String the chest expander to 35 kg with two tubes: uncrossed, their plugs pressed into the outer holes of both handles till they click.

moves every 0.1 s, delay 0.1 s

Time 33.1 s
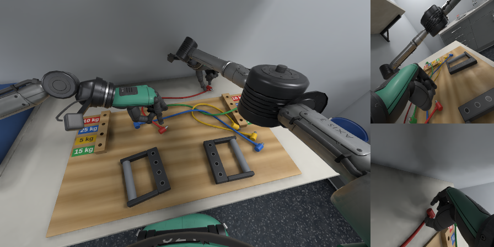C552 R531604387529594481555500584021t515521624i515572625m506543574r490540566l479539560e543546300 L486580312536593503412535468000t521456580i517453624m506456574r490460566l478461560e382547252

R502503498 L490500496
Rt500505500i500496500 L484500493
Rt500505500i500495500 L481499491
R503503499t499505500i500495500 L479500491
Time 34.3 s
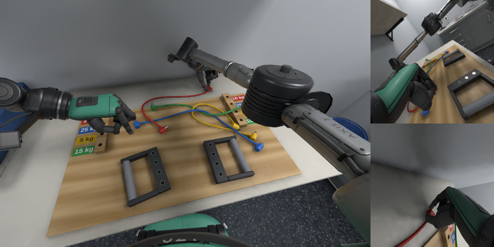C552 R532605386529594481555500584006t515530624i516559625m506543571r490540564l479539557e546546300 L465580303536593503412535468000t521456580i517453624m506456574r490460566l478461560e375537230

R499471497m500500497r500500497l500500498 L479500491
R495455490502498502500m500500497r500500497l500500498 L480499491
R492448482504497504500t501511497i502490497m500500497l500500498 L480500491
R489446472506495507500m500500497r500501497l500501498 L481500491
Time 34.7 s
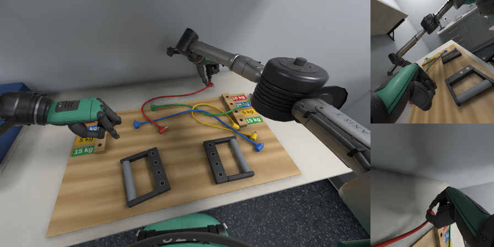C552 R531595385528594482554499584005t515531624i516559625m506544568r490540560l479540555e552542302 L456580299536593503412535468000t521456580i517453624m506456574r490460566l478461560e375532222

R485447464508493510500m500500497l500501498 L481500491
R481451458509491512500i500497499l500501498 L483500492
R478456455510490513500t499495503i499505503m500500509r500499508l500498507 L487500494
R476461454510489514500t499497503i499503503 L492500497
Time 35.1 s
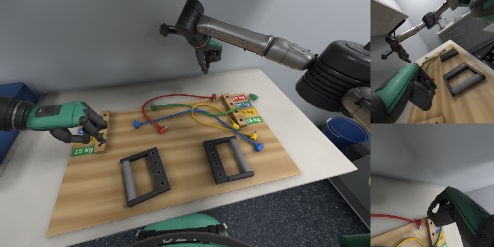C552 R525575373518598496546495588000t516540622i517552623m506544564r490541557l478541552e573536301 L449580296536593503412535468000t521456580i517453624m506456574r490460566l478461560e375527216

R475464454510489515500t499500502i499501502
R474466454509489516500t500505500i500496500
R481476466506492512500t500506500i501495500
R490489484t500502499i500498499
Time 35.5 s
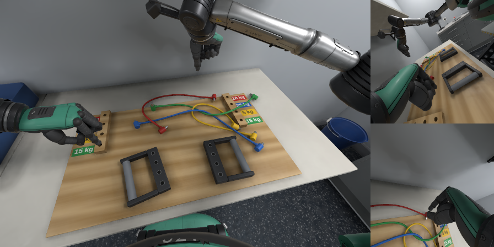C552 R514560356498599512534489593000t515538624i516554626m506544574r490540566l478539559e585535297 L447580295536593502412535467000t521456580i517453624m506456574r490460566l478461560e375526215

Rt500507498i501492498m500500499r500501499l501500499
Rm500500497r500500497l501500497
Ri501495499
Rt501506498m500500497r500500497l500500498 L500499499
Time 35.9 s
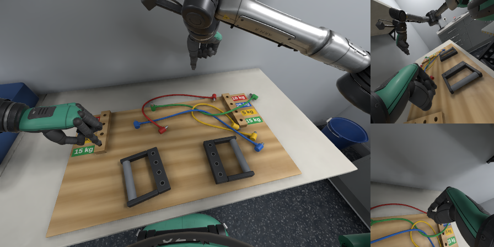C552 R511558352493599514532489594000t515540624i517551625m506544573r490540565l479539558e587534297 L447581295536593502412535467000t521456580i517453624m506456574r490460566l478461560e375526215

R500499499m500500497l500501498
Rt501505499i501497499r499501499
Rt500504499i500499500m499500500l500501500
Rm500500502r500500501l500500501
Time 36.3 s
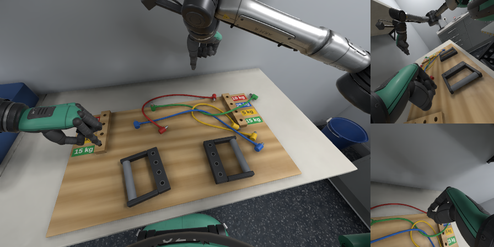C552 R511558352493599514532489594000t515539625i517550625m506544569r490540562l479540556e587534297 L447580295536593502412535468000t521456580i517453624m506456574r490460566l478461560e375526214

Rt500504499i499500500m500500503r500500502l500500502
Rt500506498i500497499m500500502
Rt501507498i501497499m500500499r500501500l501500500
Rt510508498i500510502m500499504r500501500
Rt531519491i498541501m499503526r500498515l500500502
Rt544531478i503570488m497541553r497515545l498502525
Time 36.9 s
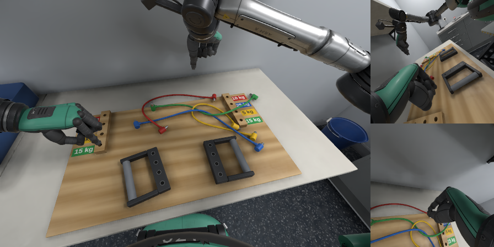C552 R511558352493599514532489594000t520544624i517558627m506543574r490541564l479540557e587534297 L447580295536593502412535468000t521456580i517453624m506456574r490460566l478461560e375526214

Rt537540465i507576470m498596535r492563554l490531546
Rt512544459i506550471m499600504r492604517l482575530
Rt499532468i507520484r495587488l483578502
Rt494516484m501519487l489550482
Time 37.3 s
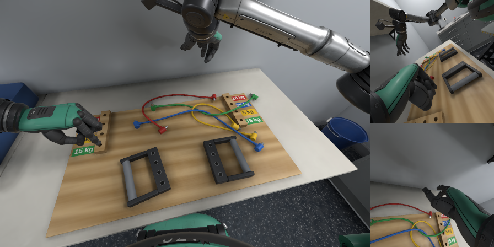C552 R511558352492599514532489594032t564592584i522640601m504639615r482622616l466591604e587534297 L447580295536593502412535468000t521456580i517453624m506456574r490460566l478461560e375526214

Rt497503498i501491509m500498501r501509491l499514491
Rt498488509i493464524m499467516r501481513l500497502
Rt491473514i491432526m500418506r504430518l504463517
Rt479461509i494425515m502408471r507404485l513428500
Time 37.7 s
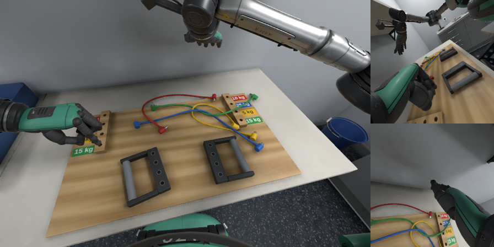C552 R511558352493599514532489594019t558599578i523629612m504637615r483639604l461619590e587534297 L447580295536593502412535468000t521456580i517453624m506456574r490460566l478461560e375526214

Rt467455496i499444501m503438453r507424451l516429469
Rt474468493m502478465r504467455l507458457
Rt486483496
Rt494495498i501495499m500498494r500499494l503500492
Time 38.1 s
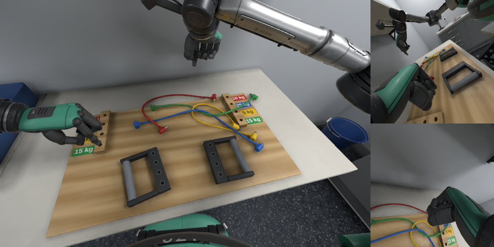C552 R511558352493599514532489594000t528550583i516553626m506545581r490540574l475538570e587534297 L447580295536593502412535468000t521456580i517453624m506456574r490460566l478461560e375526214

Rr500501495l501501497
Rt498498499 Lt500499506i499492502
Lt498506527i497474505
Lt496529542i497455502l501500500
